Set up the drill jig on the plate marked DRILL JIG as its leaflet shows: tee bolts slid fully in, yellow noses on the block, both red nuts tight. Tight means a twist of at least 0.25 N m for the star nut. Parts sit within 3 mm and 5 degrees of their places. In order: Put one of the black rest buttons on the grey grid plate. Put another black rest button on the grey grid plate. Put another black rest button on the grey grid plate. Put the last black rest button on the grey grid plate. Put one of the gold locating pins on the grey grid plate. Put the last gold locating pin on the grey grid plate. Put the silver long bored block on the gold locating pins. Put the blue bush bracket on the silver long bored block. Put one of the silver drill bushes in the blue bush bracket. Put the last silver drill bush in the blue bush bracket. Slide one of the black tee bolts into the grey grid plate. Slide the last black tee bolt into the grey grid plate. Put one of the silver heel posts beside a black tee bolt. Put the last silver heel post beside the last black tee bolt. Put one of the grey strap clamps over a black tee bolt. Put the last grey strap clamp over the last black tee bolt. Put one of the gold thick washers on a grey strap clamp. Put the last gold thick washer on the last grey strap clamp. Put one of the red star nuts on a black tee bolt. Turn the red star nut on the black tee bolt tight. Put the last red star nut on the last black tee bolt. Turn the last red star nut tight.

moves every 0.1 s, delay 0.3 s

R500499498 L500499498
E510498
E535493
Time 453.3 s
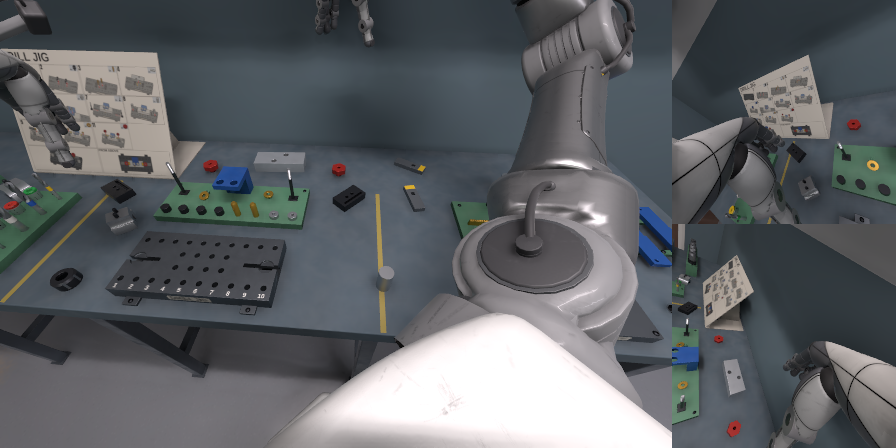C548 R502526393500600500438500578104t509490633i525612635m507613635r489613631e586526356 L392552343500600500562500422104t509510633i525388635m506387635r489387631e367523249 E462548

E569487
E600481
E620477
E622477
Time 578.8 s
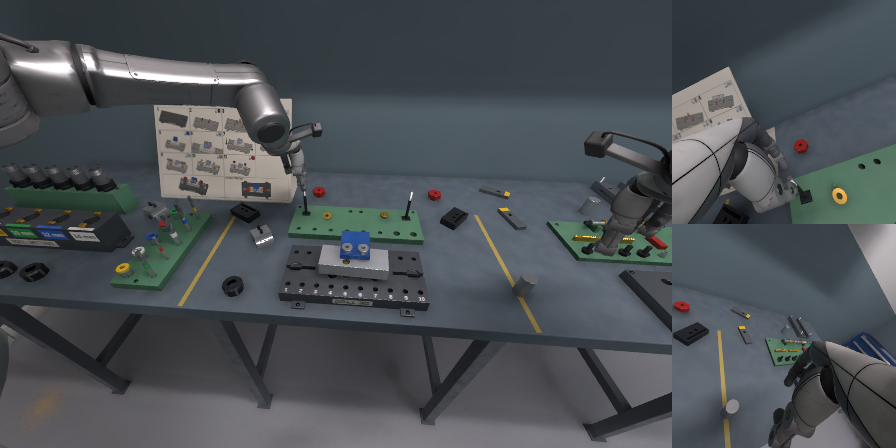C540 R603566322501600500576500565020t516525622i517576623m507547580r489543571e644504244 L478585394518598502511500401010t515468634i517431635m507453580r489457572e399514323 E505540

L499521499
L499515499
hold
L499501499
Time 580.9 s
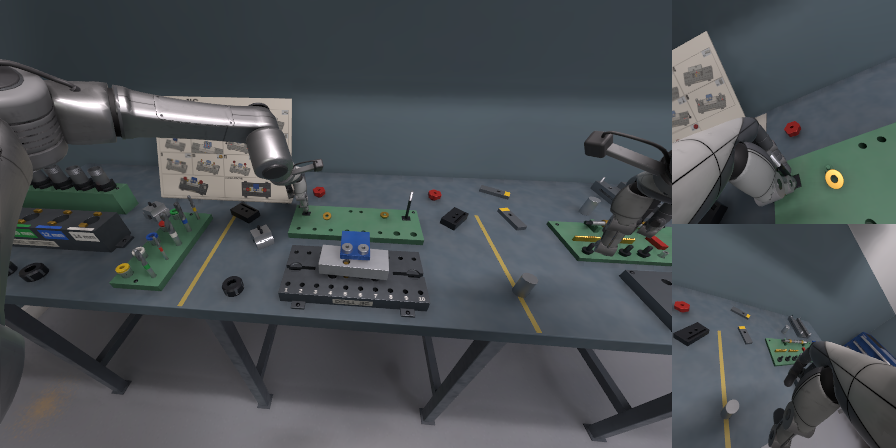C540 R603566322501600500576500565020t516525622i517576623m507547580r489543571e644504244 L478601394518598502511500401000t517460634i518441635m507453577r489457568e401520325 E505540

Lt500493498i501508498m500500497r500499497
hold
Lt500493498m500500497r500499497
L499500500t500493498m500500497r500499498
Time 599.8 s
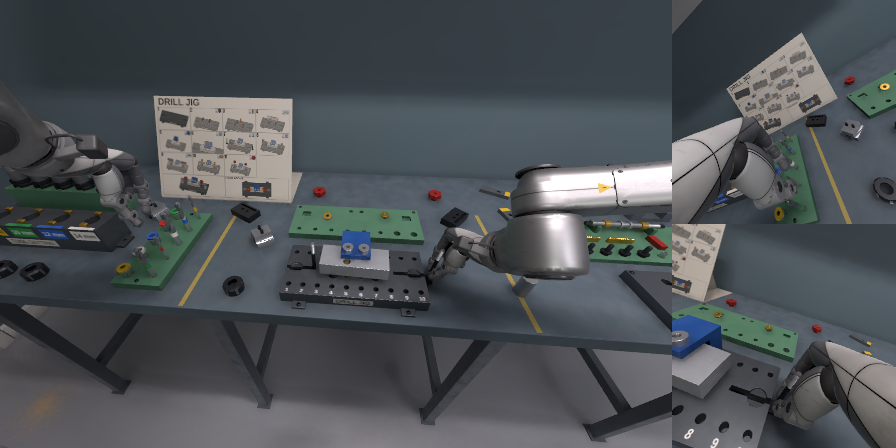C540 R550602337470595505519500598000t517539634i517559635m507549569r489546561e633514286 L414565338500600500515500401006t516466634i517433635m507453580r489457571e353516254 E505540

Rt499507498
Rt499507498
R501499499t499507497
Rt499507497
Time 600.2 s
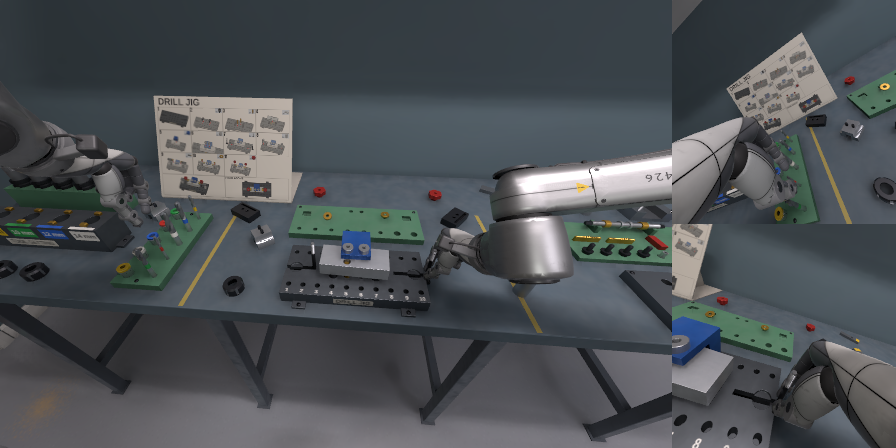C540 R548602337473596509526498596000t517540634i517559635m507549569r489546561e630514289 L414565338500600500515500401006t516466634i517433635m507453580r489457571e353516254 E505540

R499499499500501500500t499507498
R497499499501502500500t499507498
R497499499502501502500t499507498
R499499499502500505500t499507498
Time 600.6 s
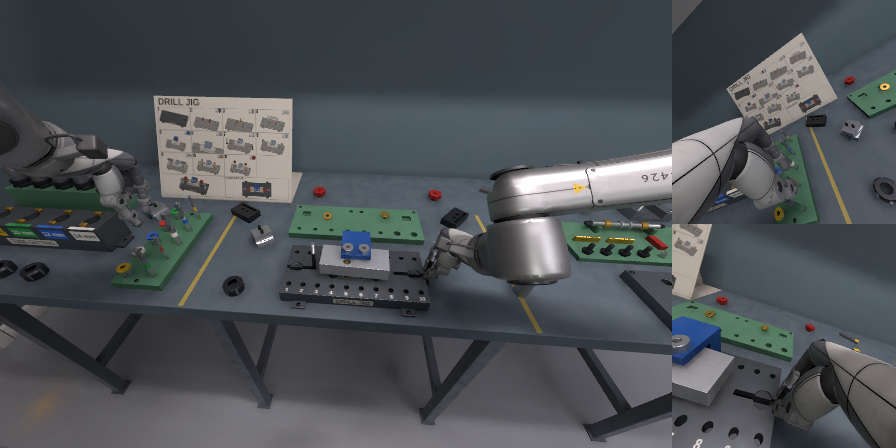C540 R548602337473596509526498596000t517539634i517559635m507549569r489546561e630514290 L414565338500600500515500401006t516466634i517433635m507453580r489457571e353516254 E505540

R500500499502500506500t499507498
R500500499502500506500t499507498
R499500499502500505500t498507498
R498500499501500505500t498507498
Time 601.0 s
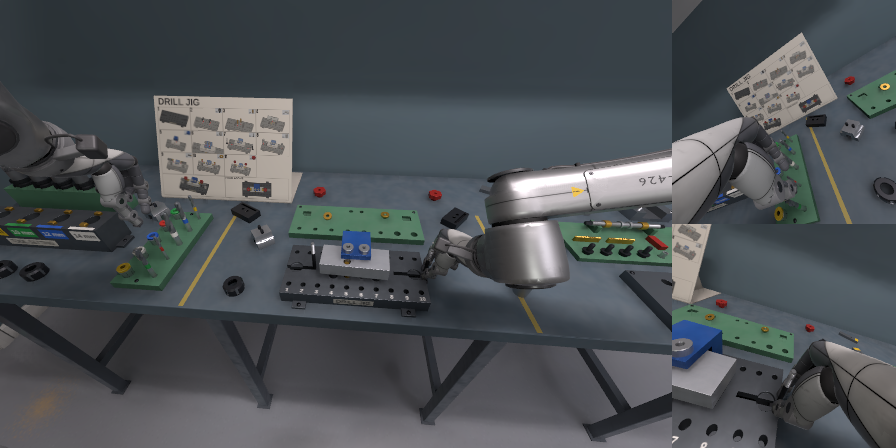C540 R547602337469594511528498596000t517539634i517559635m507549569r489546561e631516289 L414565338500600500515500401006t516466634i517433635m507453580r489457571e353516254 E505540

R497500499501500505500t498507498
R497500499502500505500t498507498
R497500499502500504500t498507498
R497499499501500504500t498507498
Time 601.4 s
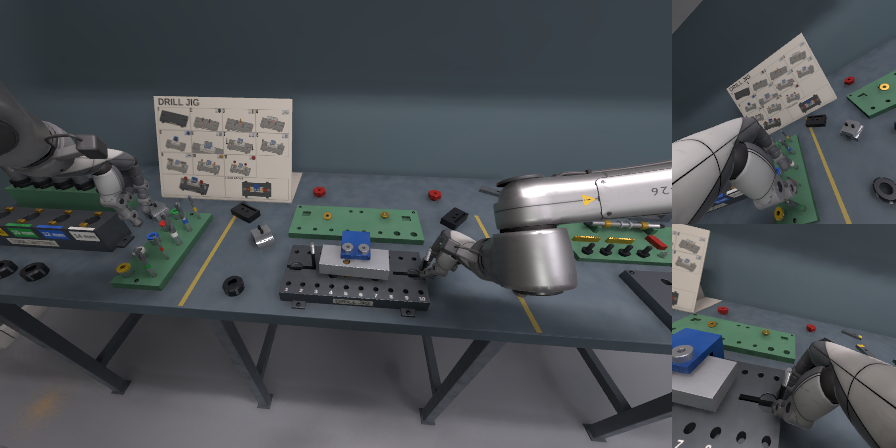C540 R546602337463592513528498596000t517540634i517559635m507549569r489546561e633517288 L414565338500600500515500401006t516466634i517433635m507453580r489457571e352516254 E505540

R496499499501500503500t498507498
R494499500t498507498
R492499500t498507498
R490499500t498507498
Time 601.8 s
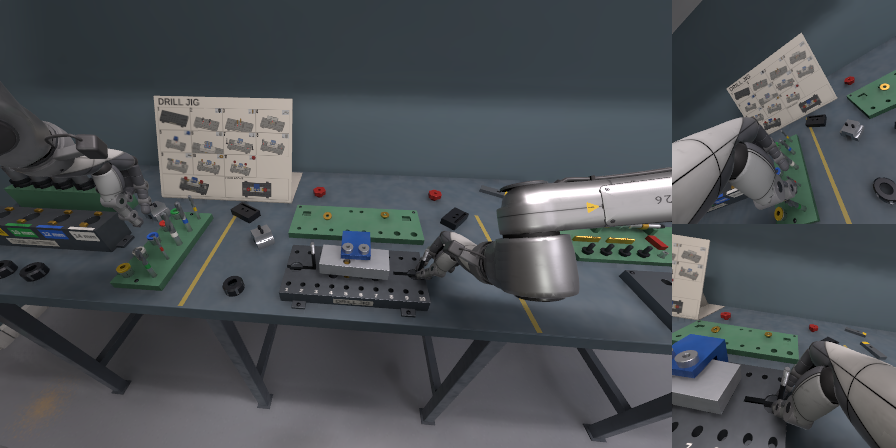C540 R544602337457589515528498596000t517539634i517559635m507549569r489546561e634520287 L414565338500600500515500401006t516466634i517433635m507453580r489457571e353516254 E505540

R489499500t498508498
R487499500t498508498
R487499500t498507497e488499514
R487500500t498507497e488500514
